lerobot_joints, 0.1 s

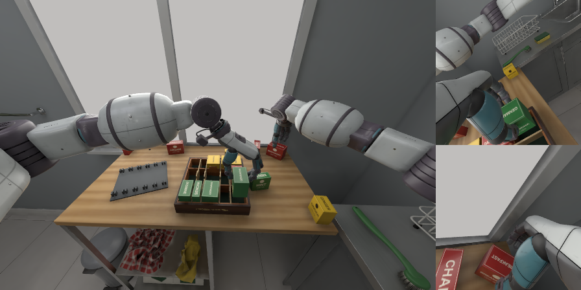R joints 110 39 -81 77 48 -85 77, 937 -315 1010, 0 0 -100, 76 -65 0, 82, tips 21 7 153, 30 109 155, 6 110 155. L joints 115 37 -83 113 100 -60 -16, 597 -64 1067, 1 0 -100, 0 100 0, 46, tips 22 -24 153, 30 -91 155, 6 -91 155. Torso joints 447. Base. Head 2 32. Camera 222 3 1424, 85 3 -53, 3 -100 0
{"right_j1.pos": 109.8, "right_j2.pos": 39.5, "right_j3.pos": -80.8, "right_j4.pos": 76.5, "right_j5.pos": 47.9, "right_j6.pos": -85.4, "right_j7.pos": 77.3, "right_grip.pos": 69, "right_thumb_x.pos": 21.0, "right_thumb_y.pos": 6.5, "right_thumb_z.pos": 153.0, "right_index_x.pos": 29.9, "right_index_y.pos": 109.2, "right_index_z.pos": 154.7, "right_middle_x.pos": 5.7, "right_middle_y.pos": 109.5, "right_middle_z.pos": 154.9, "left_j1.pos": 114.6, "left_j2.pos": 36.7, "left_j3.pos": -82.7, "left_j4.pos": 112.7, "left_j5.pos": 100.3, "left_j6.pos": -60.2, "left_j7.pos": -16.3, "left_grip.pos": 39, "left_thumb_x.pos": 22.2, "left_thumb_y.pos": -24.1, "left_thumb_z.pos": 153.2, "left_index_x.pos": 30.3, "left_index_y.pos": -90.5, "left_index_z.pos": 154.8, "left_middle_x.pos": 5.7, "left_middle_y.pos": -91.1, "left_middle_z.pos": 154.5, "t1.pos": 446.7, "forward.pos": 0.0, "left.pos": 0.0, "turn_left.pos": 0.0, "pan.pos": 1.9, "tilt.pos": 32.1}

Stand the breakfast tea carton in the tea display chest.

{"right_j1.pos": 109.8, "right_j2.pos": 39.5, "right_j3.pos": -80.8, "right_j4.pos": 76.5, "right_j5.pos": 47.9, "right_j6.pos": -85.4, "right_j7.pos": 77.3, "right_grip.pos": 70, "right_thumb_x.pos": 20.7, "right_thumb_y.pos": 6.6, "right_thumb_z.pos": 152.9, "right_index_x.pos": 29.9, "right_index_y.pos": 109.4, "right_index_z.pos": 154.7, "right_middle_x.pos": 5.7, "right_middle_y.pos": 109.7, "right_middle_z.pos": 154.9, "left_j1.pos": 113.8, "left_j2.pos": 36.8, "left_j3.pos": -83.0, "left_j4.pos": 112.9, "left_j5.pos": 99.4, "left_j6.pos": -59.7, "left_j7.pos": -16.4, "left_grip.pos": 27, "left_thumb_x.pos": 24.1, "left_thumb_y.pos": -41.1, "left_thumb_z.pos": 150.2, "left_index_x.pos": 30.0, "left_index_y.pos": -78.9, "left_index_z.pos": 152.8, "left_middle_x.pos": 5.8, "left_middle_y.pos": -85.9, "left_middle_z.pos": 153.3, "t1.pos": 446.7, "forward.pos": 0.0, "left.pos": 0.0, "turn_left.pos": 0.0, "pan.pos": 1.9, "tilt.pos": 32.1}
